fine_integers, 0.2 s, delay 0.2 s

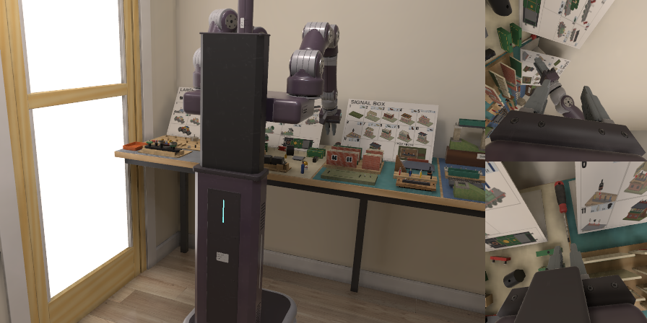R 587 -199 121, 52 -1 -85, 0 -100 1, 18. L 410 -16 249, 86 -50 -7, 24 29 93, 60. Base. Camera -1463 -570 507, 90 36 -26, 38 -92 3
58675,-19921,12142,30125,44,8524,1800,40974,-1569,24898,12625,10863,5075,6045,0,0,0

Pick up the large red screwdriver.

63652,-20142,6559,30220,103,8171,1800,41008,-1589,24890,12621,10853,5069,6045,4,21,0
